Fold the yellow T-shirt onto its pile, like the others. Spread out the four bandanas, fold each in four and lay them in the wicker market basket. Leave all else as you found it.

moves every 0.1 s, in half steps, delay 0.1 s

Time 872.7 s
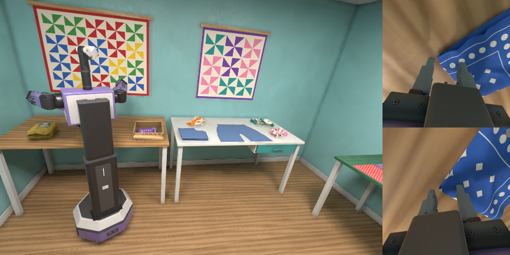C523 R295712668491599506418489556037e338596708 L258712662506599510553488584042e203614607

R498528500e503536503 L500530500
R498520500e505528503 L500522500
R498512500e505516503 L500512502
Re502508501 L500504502
hold
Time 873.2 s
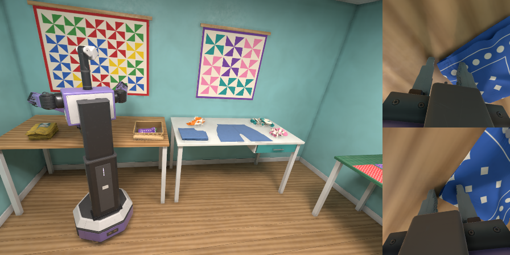C523 R294716668491599506418489556037e338602709 L258717663506599510552488584042e204617608

hold
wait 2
R500504500 L500502500
R500506500 L500504500
R500508500 L500508500
R500506500 L500508500
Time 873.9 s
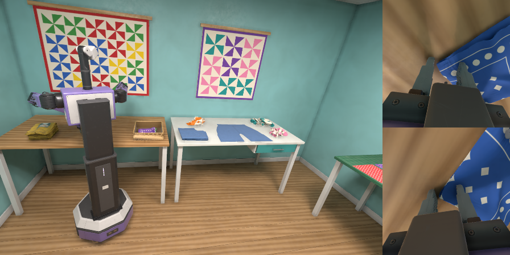C523 R294717668491599506418489556037e338602709 L258717663506599510552488584042e204617608

R500508500
hold
L500506500500500500500
R498506500500500502497 L500506502500500500496
L503506503502500500500
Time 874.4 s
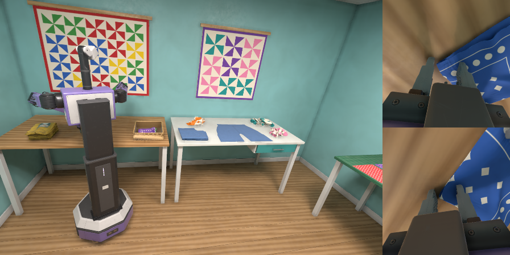C523 R294717668491599506418489556036e338602709 L258717663506599510553489584042e204617608

R497506503503500503494 L503504505503500497493
R493504504 L506504509503500497492
R491504506503500503496 L504504509501500498492
R489504507 L502504508
R491504506501500504493 L502502508499500502497
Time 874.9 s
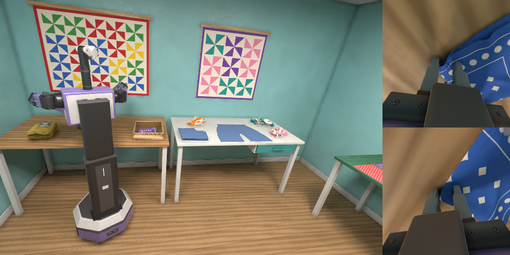C523 R294717668490599507418488556027e338603709 L259717663506599510553488584027e205618608

R490504509 L502502508493500506500
R493504506500500502497 L502502508487500507496
R492504508 L504504507484500508500
R493504506500500500497 L503506505485500508496
R491504506 L501506506487500507500
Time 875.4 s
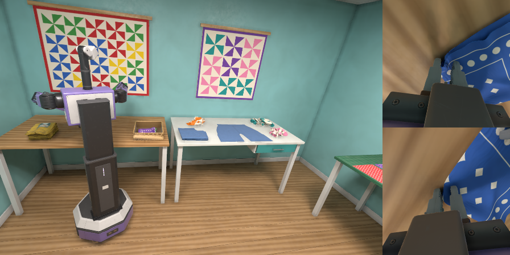C523 R293717669489599508418487556014e338603709 L260717665502600504553496585017e208617612

R493504506500500498497 L501506504489500507494
R493504506500500498500 L501506506
R493504506497500497494 L501506506496500501494
R491504506498500499494 L504506509500500500495
L504506507
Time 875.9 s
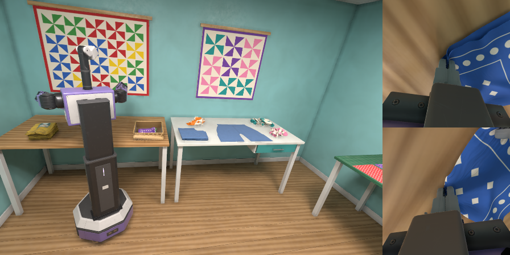C523 R291717670490599507418488556005e337603709 L261717666498600498553502585003e212616617

R497506505
hold
R499506504500500500490 L500506502498500499500
hold
hold
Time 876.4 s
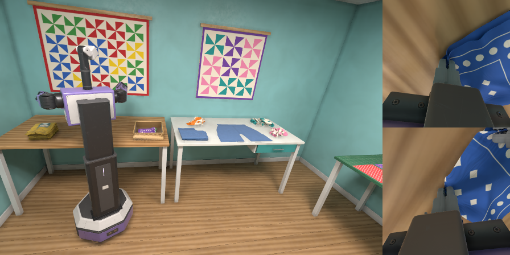C523 R291717670490599507418488556004e337603709 L261717667498600498553502585003e213617617

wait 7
R499502502 L499504502
R499500504500502500500e516508506 L499500502501500498500
R501494504498504500500e522508507 L499494502501498496500
R501490504e529508509 L499490502501498496500
R501488504498502500500e527504508 L499488502501498496500
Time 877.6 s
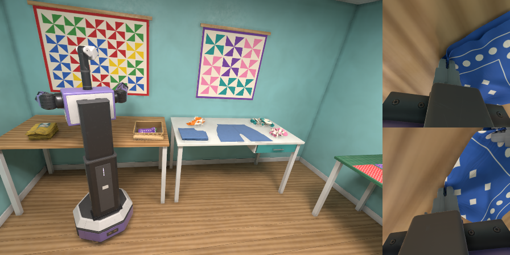C523 R291717671490599506419488557003e339604709 L261716667500600499552501585003e212617617

R500490502498502500500e524508506 L498490500
R502494500e518508506
Re509504502
hold
hold
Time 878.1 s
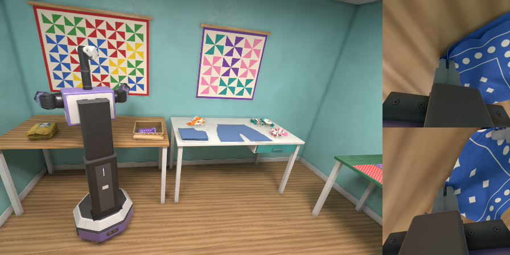C523 R291715671490599505419488558003e344605710 L261715667502600499552500585003e211616616

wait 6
R500494502 L500492500501498498500
R501486504499500502500e524502504 L499486502503496495500
R500474508497502503500e541502508 L498474507504494493500
R501468510495502503500 L496468509504492491500
R499462513493504504500 L498464509502490491500
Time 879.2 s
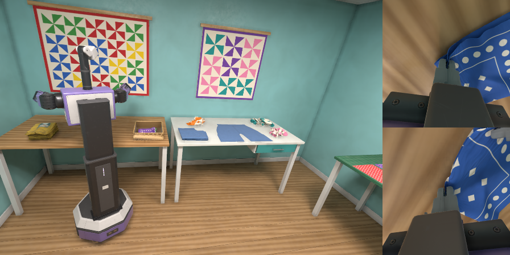C523 R291713672489599505420488558003e347605711 L260713667504600500550498586003e209615614

R499462513493506504500 L496464509500488492500
R497462513494510501500 L497462511498486492500
R497464513494510501500 L497462511499486494500
R497470513494508501500 L498470509497490495500
R499478511 L498478507497492497500
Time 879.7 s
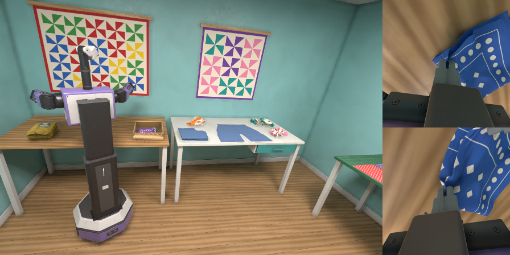C523 R290704675486599500423489563003e355601712 L260704670510599501542494591003e206612611

R500488506 L499488504
hold
R500498500500502500500
hold
hold
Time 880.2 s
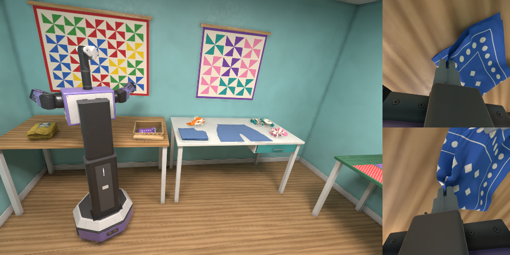C523 R290701676485599499425490565003e358600712 L260701671512599501539495592003e206611611

R504504501500498500500 L504502499
R508510500498496500500 L508506500500500502500
R515516500496494501500 L514512498499502502500
R518520499497494503500 L518518499499502504500
R518524499497494503500 L520522499499504504500
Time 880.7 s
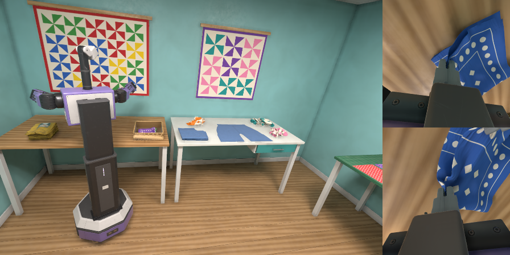C523 R292703676485599497423490563003e360601712 L261703671511599500539495592003e207612613

R518526498497494503500 L520524497499504504500
R516526498497492503500 L520524497499504504500
R516526500497492505500 L516524498499504504500
R514526498499492504500 L516526498500504506500
R514526498499494504500 L514526497498504507500
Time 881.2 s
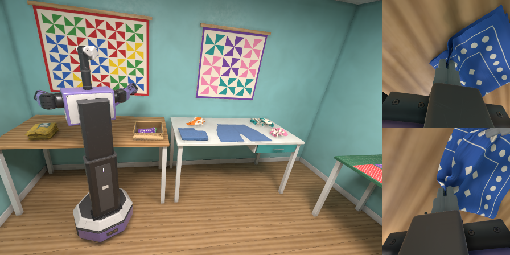C523 R295708676482598494420489559003e363603712 L265707670508600499542497591003e211614616

R510522499499494502500 L514524497
R508516500 L508518498499502502500
R504510499
R502504500500498500500 L500504500
hold
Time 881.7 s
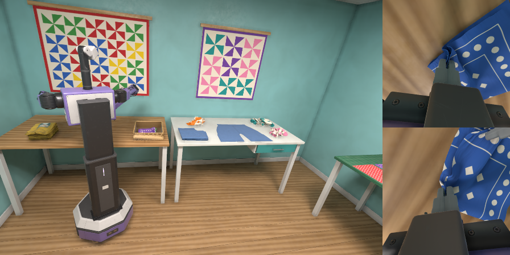C523 R297713676481598492418488557003e365606712 L268712670505600498544500590003e214616618

L500500500
hold
hold
R502500500500498500500 L504500499499498502500
R502502501499496502500 L508502498
R505506503497492503500 L514504497497496505500
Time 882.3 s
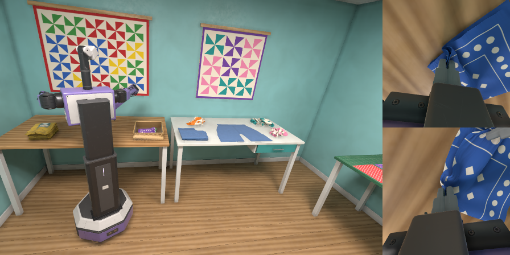C523 R297713676481598492418488556003e365606712 L268712670505600498544500590003e214616619

R507510504495490503500 L517508496497496505500
R509512504495490503500 L519512495495496505500
R509512504497490503500 L517514494494496508500
R507512504497490503500 L513514495
R505510503 L509510496495500505500
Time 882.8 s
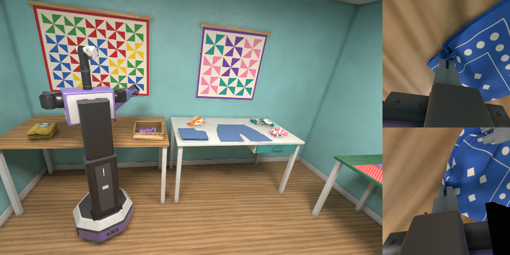C523 R299715676479597488415488551003e367606711 L271714669501600495541504591003e218617622

R502508501498496500500 L503506497
hold
L500502500
hold
hold
L505500503
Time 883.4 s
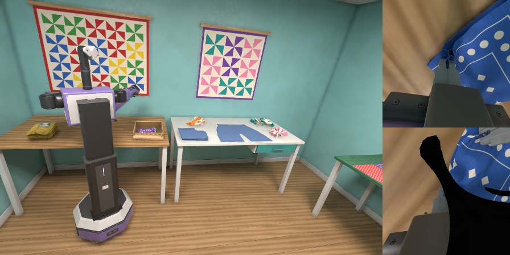C523 R299716677479597486413488548003e367607711 L272716669499600493541507591003e221618623

L507502504
hold
hold
hold
L499500496500500500509
L498498490500500500519
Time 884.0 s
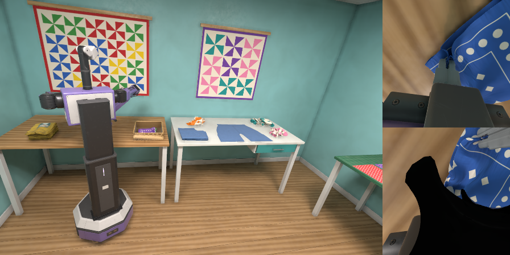C523 R299716677479597486413488548003e367607711 L273716669499600493541507591003e221618624

L495498487
L493498487500500500510
L493498487
L493496489500500500510
L495496487
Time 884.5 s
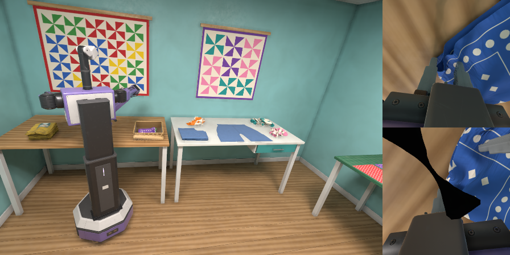C523 R299716677479597486413488548003e367607711 L272716667499600493541507591032e219618622

L495496487
L496496491
L497496495
L500496498
L500498500500500500503
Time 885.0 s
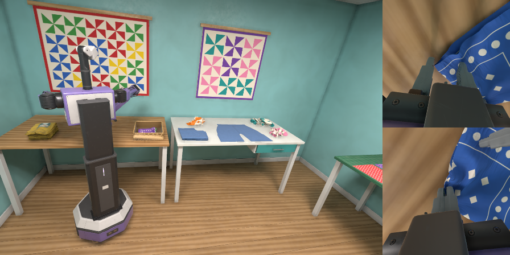C523 R299716677479597486413488548003e367607711 L271714664499600493541507591042e217616621

hold
hold
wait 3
L500500498502500500500
L500500494506500499500
L499502490511498495500
